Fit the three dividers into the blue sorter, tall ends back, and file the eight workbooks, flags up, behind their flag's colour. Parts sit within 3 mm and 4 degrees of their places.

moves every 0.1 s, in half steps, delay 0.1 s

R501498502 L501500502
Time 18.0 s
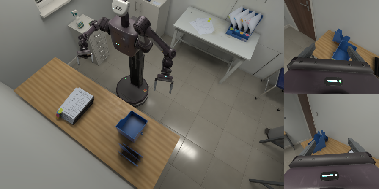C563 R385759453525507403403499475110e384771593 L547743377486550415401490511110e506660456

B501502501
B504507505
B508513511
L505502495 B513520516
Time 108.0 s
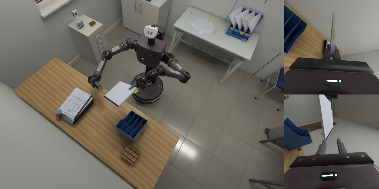C563 R410801418558455432461412526036e413815533 L485758387419533452447424537009e606771433

R377554520527544491500 L554418411463492466500e465434516
R377554520528542495500 L551420408464492464500e458434520
R380558525529542499500 L553418406462494463500e449438522
R383560529528542503500 L552422410464496464500e442444524
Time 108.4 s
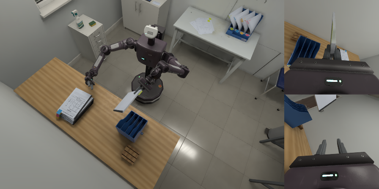C563 R383813423530467410462410520036e409811546 L496741368433540437426454550009e598756437

R385564536529544509500 L552428418465496466500e442452524
R392568542527546515500 L549436432470498472500e444464525
R402574553526548519500 L542450449476498479500e452474518
R417576563523550523500 L533466467483500485500e463488513
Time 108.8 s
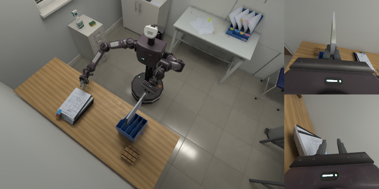C563 R357828430499488401474404512036e408807553 L507726350446540426417489555009e585744443

R437572568521546524500 L522480481488500491500e476494506
R459564564515540522500 L510490492
R476546552510532519500e500500508 L504494499
R489532536507522514500e499496498
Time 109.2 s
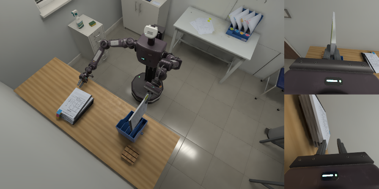C563 R343842443469499405491400504036e408806561 L511722345449539423417500555009e580741446

R494514521504512509500e498494491 L504498501
R501504511e497498487 L504498501495500503500
R503498503500502500500
hold
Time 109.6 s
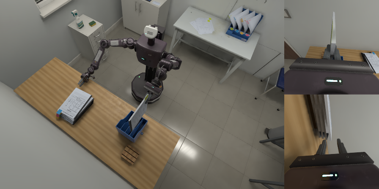C563 R340849450456500410500400500036e408804561 L511722344449538423417501555009e581742446

hold
R501498502
hold
R499496489 L503508503
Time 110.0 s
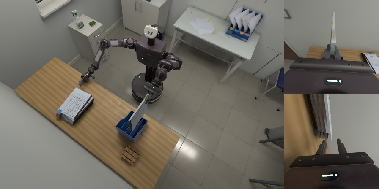C563 R340849450455500410500400500036e408804561 L511722344449538423417500555009e581742445

R490496468499500502500 L504528501
R482498456 L504554499499498504500
R482500456 L502574499
R488498468 L501588502
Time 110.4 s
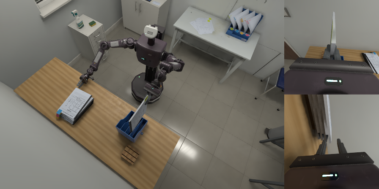C563 R337849444456500410501400500036e408806555 L511728344449537422416500554009e588746442

R494494482 L503596505
R497488495 L505602505
R500476500 L503604505
R505474505 L501604502
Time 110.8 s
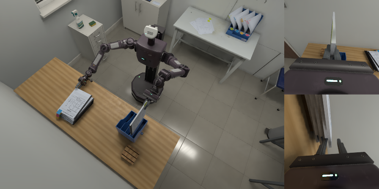C563 R335849439456500410501400500036e408808550 L511750344449537422416500554009e601758437

R510482517 L501604502e527544491
R514490526 L503604503e524538494
R515492529 L505602505
R514494526 L505602503
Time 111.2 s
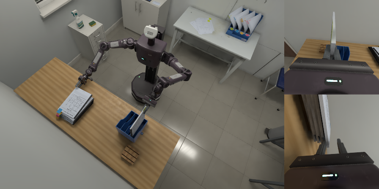C563 R336846442455500411500400500036e407805554 L511774344449537422416500554009e609768436

R514496524 L504604501
R514500526 L502596501
R516500527 L501578502
R511506521 L503558503
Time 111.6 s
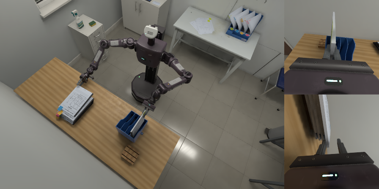C563 R339846447455500410500400500036e407803560 L511797344449537422416500554009e613778435

R508514510 L503538505
R508514492 L503522503
R513510472 L502510501
R517500459 L502500501
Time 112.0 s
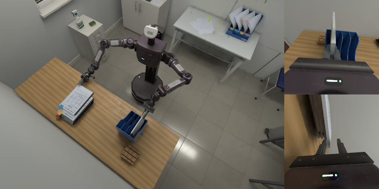C563 R340849449455500410501400500036e408804561 L511808344449537422416500554009e614781435

R518498455
R516496463
R511496480
R506496493
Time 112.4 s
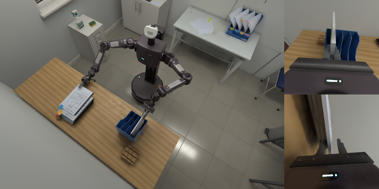C563 R343849439456500410501400500036e407806555 L511808344449538422416500554009e614781435

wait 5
R502498501
hold
L501494502
hold
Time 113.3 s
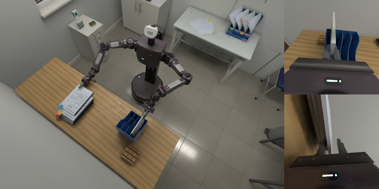C563 R344849438455500410501400500036e407806554 L511808344449538422416500554009e614781435

hold
L503498503496500501500
L505502503
L505506503
L503502503
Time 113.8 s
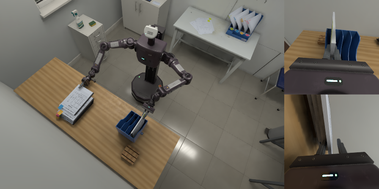C563 R344849438455500410501400500036e407806554 L511809344450537422416500554009e614782435

L501502502
L501504502499500502500e491492496
Le491494496
L501502502
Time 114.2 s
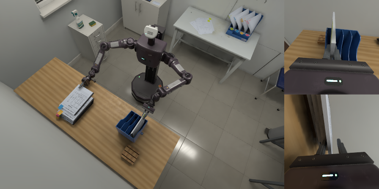C563 R344849438455500410501400500036e407806554 L511810344450537422416500554009e614781435

hold
hold
L502498501498500501500
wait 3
L504498501500500500510
L503500503500500500504
L503502503
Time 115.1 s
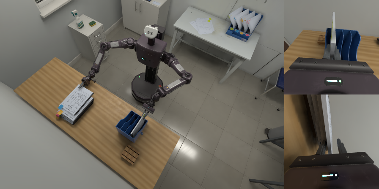C563 R344849438455500410501400500036e407806554 L511810344449537422416500554009e614781435

L501502502502500499500
hold
L501498502
hold
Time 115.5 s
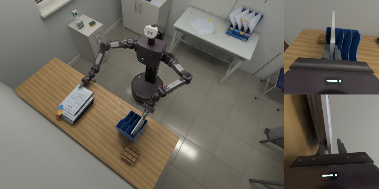C563 R344849438455500410501400500036e407806554 L511810344450538422416500554013e614781435

hold
hold
hold
hold
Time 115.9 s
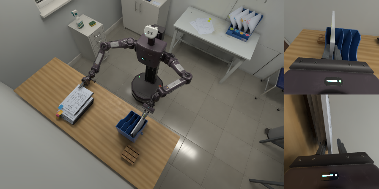C563 R344849438455500410501400500036e407806554 L511810344450538422416500554013e614781435

hold
L504500501
hold
hold
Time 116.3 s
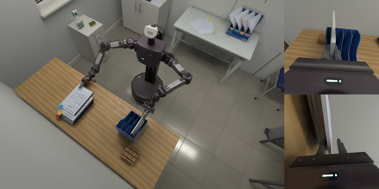C563 R344849438455500410501400500036e407806554 L511811344450538422416500554013e614781435

hold
hold
R504498501500500500464 L502498501499500502505
hold
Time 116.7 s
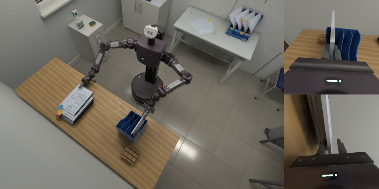C563 R344849438455500410501400500036e407806554 L511811344450538422416500554013e614781435

L501500502500500500500
hold
L501498502
hold
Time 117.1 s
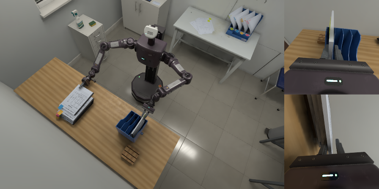C563 R344849438455500410500400500019e407806554 L511811344450538422416500554018e614781435

R502494501
hold
R502484501 L508498508
R502466501 L515498521
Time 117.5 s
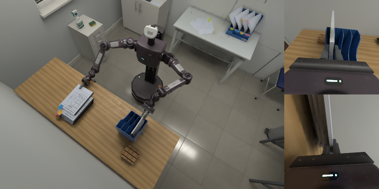C563 R344850438456501410500400499009e407806554 L511811344450538422416500555018e614781435

R504440501496500499500e495468505 L523498531
R507412498488498497500 L526498536
R511394490476490488500 L526498534
R519384476459480473500 L523498533
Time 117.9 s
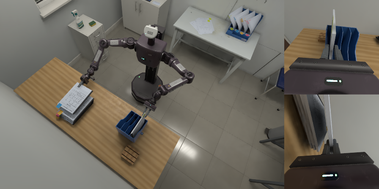C563 R344839438456501410498400500009e407799558 L515811350450538422416500554018e620781438

R526380465448474460500 L525498540
R534386463449468452500 L536496553
R541394469454464447500 L524482560507498504500
R547404471459460444500 L476454554524496510500
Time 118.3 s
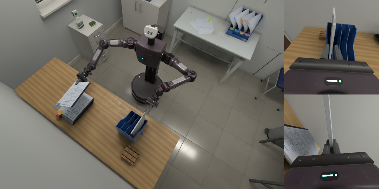C563 R350812430475479405462412529009e407799556 L521810360450538422416499554018e627783443

R549414471461458442500 L429432542539494516500e424444458
R551430472466454440500 L410422537545490518500e402434454
R556440475470450439500 L411416541546488522500e404440465
R565444480475448438500 L420412547546490530500e417448478
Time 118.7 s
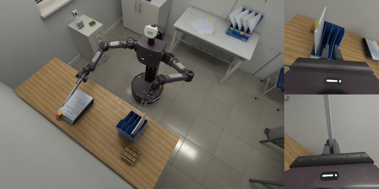C563 R361796423494462408419448527009e407802550 L506795370448552433415474546018e616774437

R574452484481446437500 L435410553540492537500
R582460486486444436500 L451410562535494542500
R584470487491442438500e507518473 L469414571527498546500
R588476488496438437500 L490420580520504551500
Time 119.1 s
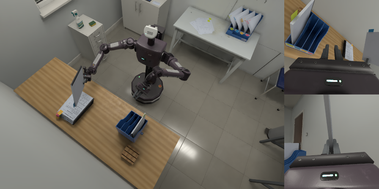C563 R376787420510450414400495492009e408806546 L492776382436554446425440529018e605766435

R591482491500436438500 L507430583512510549500
R598490497505436439500 L517442577507512543500
R601494501511436441500 L518456565503512536500
R602498506515434442500 L514472549500510525500
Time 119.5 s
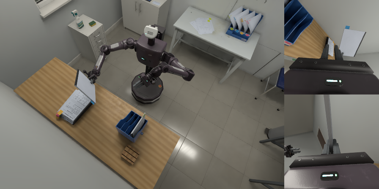C563 R397785417525444421424540449009e409810544 L493762399417533454452416526018e616772438

R606502507521434443500 L510482532500506515500
R609504510527436445500 L507490514500504506500
R613502517531436446500
R614500521533438451500e499500512
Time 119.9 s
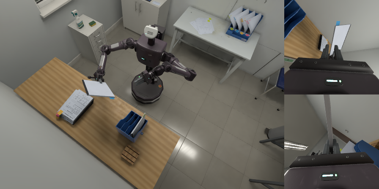C563 R420786419539446425480574436009e409813547 L495759404413525458461412528018e622776440

R607498524534444457500e497496510
R595498525530452462500e498498508
R577498522526462472500e499500504
R554496516518474480500
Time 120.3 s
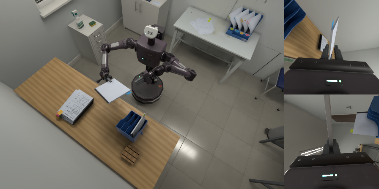C563 R442787423552452429527588461009e409811551 L495759404413525458461412528018e622776440

R532494510509486488500
R515496506502494494500
hold
R501496502
